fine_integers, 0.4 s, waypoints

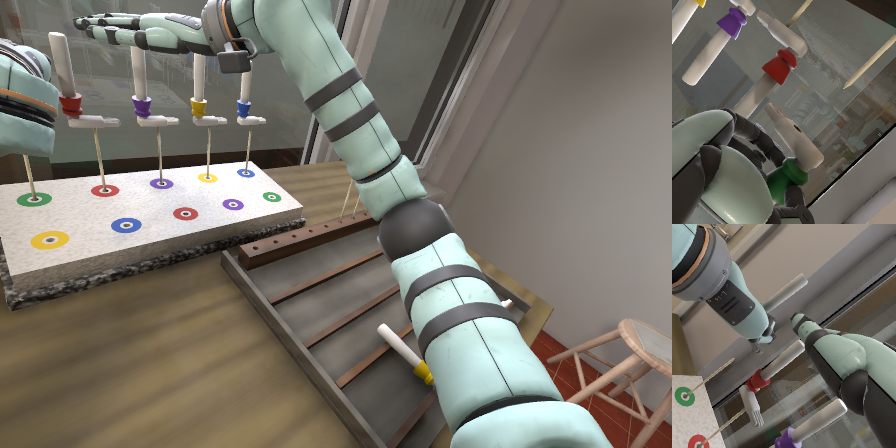R 717 -211 251, 33 21 -92, 73 56 38, 25, tips 46 87 63, 22 121 81, 3 129 86. L 808 -68 249, 87 49 0, -49 87 0, 9, tips 14 -23 91, 16 -52 92, 6 -37 53. Base. Head -46 17. Camera 270 -69 392, 50 -68 -53, -66 -70 28
71708,-21115,25144,12851,25933,4967,2502,4635,8717,6250,2205,12102,8116,316,12855,8611,80812,-6824,24867,-3963,15366,3994,872,1434,-2339,9066,1579,-5208,9229,568,-3733,5299,0,0,0,-7981,3014

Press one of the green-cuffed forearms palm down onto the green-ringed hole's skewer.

77505,-15113,29685,15623,22896,4101,2486,4686,8697,6275,2199,12070,8179,324,12810,8671,82438,-6631,23958,-3978,15328,3935,0,1533,-2840,8864,1682,-4209,8631,566,-3735,5290,-6,-1,0,-7956,3020
